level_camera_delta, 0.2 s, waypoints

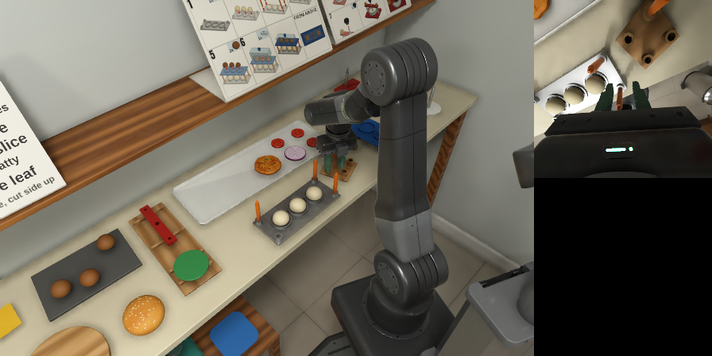R 166 837 891, 0 100 0, 95 0 32, 34. Base. Camera 935, -4 70 71, 100 5 0

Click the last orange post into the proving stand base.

R509476545500500499500 B500500500
